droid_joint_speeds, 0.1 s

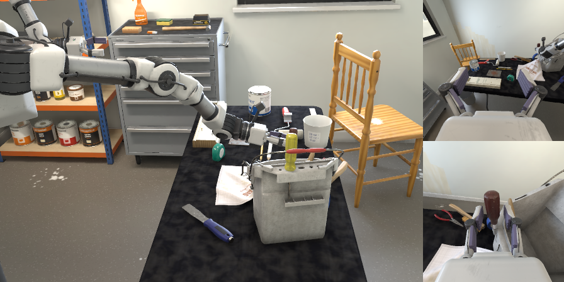R joints 78 2 39 -120 -53 -45, 799 -426 224, 66 -72 -21, -70 -69 19, 42. L joints 131 48 134 118 -64 -33, 532 269 455, 84 -54 -7, -54 -83 -16, 96. Torso joints 833. Camera -147 -1257 890, 53 71 -47, 78 -62 -4

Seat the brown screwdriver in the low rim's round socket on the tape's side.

[0.07, 0.00, 0.14, -0.02, -0.01, 0.06, 0.54, 0.00, 0.00, 0.01, 0.00, 0.00, -0.01, 0.00, 0.000]
